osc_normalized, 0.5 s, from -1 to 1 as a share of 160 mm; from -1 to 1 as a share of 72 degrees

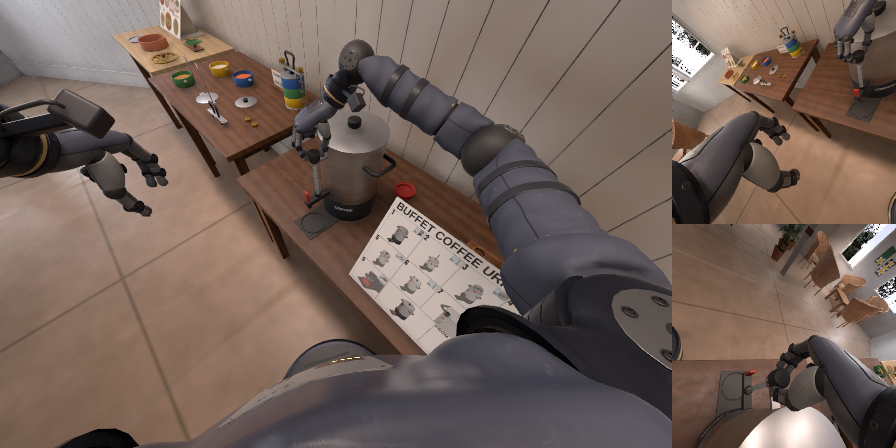R 606 -96 1043, 0 0 -100, 12 99 0, 26, tips 16 26 125, 24 68 125, 6 66 125, -10 40 66, -22 39 59. L 431 200 1162, 0 0 -100, -99 11 0, 47, tips 15 -16 125, 24 -78 126, 6 -78 126, -10 -40 66, -21 -39 59. Base. Camera 119 -19 1428, 54 -15 -83, -27 -96 0

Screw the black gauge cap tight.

[-0.003, 0.000, -0.004, -0.002, 0.003, -0.603, 0.81, 0.007, 0.078, -0.022, -0.007, -0.041, -0.012, 0.000, -0.028, -0.017, 0.000, -0.001, -0.039, 0.006, 0.008, -0.022, 0.000, 0.000, 0.000, 0.000, 0.000, 0.000, 0.02, 0.000, 0.000, 0.000, 0.000, 0.000, 0.000, 0.000, 0.000, 0.000, 0.000, 0.000, 0.000, 0.000, 0.000, 0.000, 0.000, 0.000, 0.000]
